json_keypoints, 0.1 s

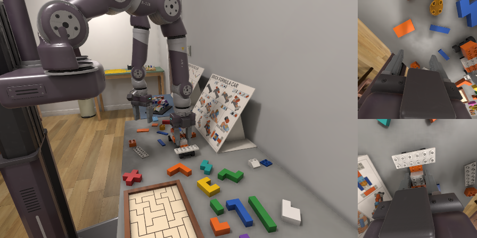R 413 -130 54, -1 0 -100, -99 11 1, 39. L 310 98 96, 0 0 -100, 56 -83 0, 71. Base. Camera 91 -806 447, 38 85 -37, 91 -42 -3
{"right": {"points": [413.7, -130.4, 174.2, 441.9, -133.3, 53.9, 383.4, -127.0, 54.4]}, "left": {"points": [310.0, 97.5, 216.4, 335.3, 60.1, 96.3, 284.3, 135.3, 96.5]}, "base": [0.0, 0.0, 0.000]}

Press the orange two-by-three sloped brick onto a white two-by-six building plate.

{"right": {"points": [414.2, -130.5, 178.7, 445.9, -133.7, 58.4, 380.5, -126.7, 58.9]}, "left": {"points": [310.2, 97.5, 216.2, 335.4, 60.0, 96.1, 284.4, 135.2, 96.3]}, "base": [0.0, -0.2, 0.000]}
